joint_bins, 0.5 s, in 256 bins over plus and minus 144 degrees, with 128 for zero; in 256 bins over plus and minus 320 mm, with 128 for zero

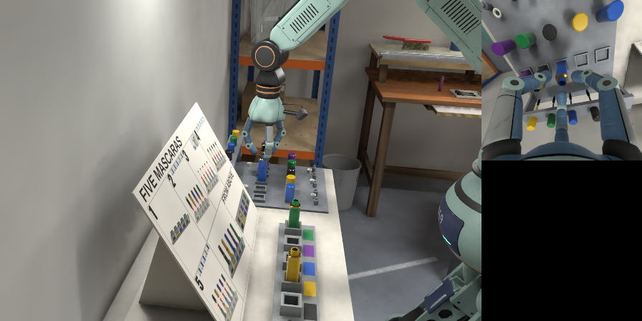R joints 15 35 95 2 42 -62, 498 -142 89, 0 -1 -100, 70 71 -1, 36, tips 0 -26 147, 23 13 147, -22 13 146. Torso joints 280. Base. Camera 430 977 559, 10 -91 -41, -99 -13 4

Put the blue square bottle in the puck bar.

128 130 128 128 126 128 15 128 131 128 126 127 128 130 127 128 128 128 128 128
